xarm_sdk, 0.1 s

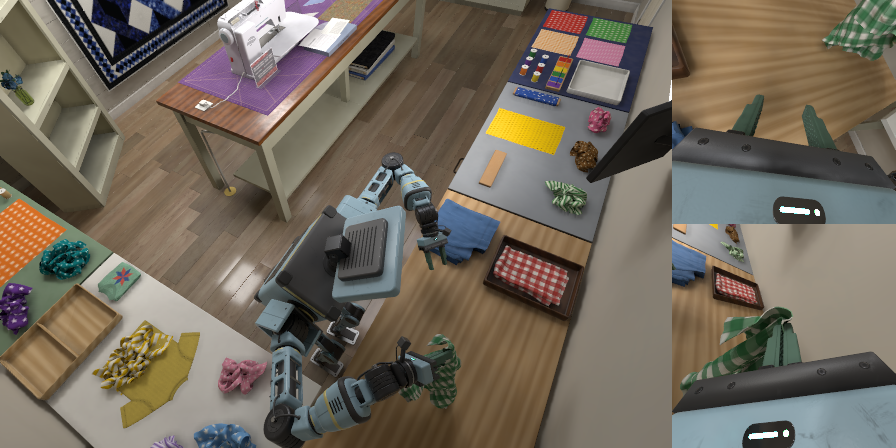R 559 -144 501, 57 78 -28, 61 -17 77, 2. L 417 273 207, 54 -54 -65, -57 -80 19, 55. Base. Camera 510 -504 1576, -33 46 -82, 87 49 -8
right.set_servo_cartesian([558.6, -144.1, 501.2, 109.8, -35.0, 132.1])
right.set_gripper_position(15)
left.set_servo_cartesian([417.3, 273.2, 206.6, 163.5, -47.3, -22.9])
left.set_gripper_position(425)
base.move(0.0, 0.0, 0.0)

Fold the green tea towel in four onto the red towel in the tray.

right.set_servo_cartesian([560.0, -124.3, 546.4, 105.3, -26.5, 134.7])
right.set_gripper_position(5)
left.set_servo_cartesian([417.1, 273.3, 206.6, 163.5, -47.3, -22.9])
base.move(0.0, 0.1, 0.0)
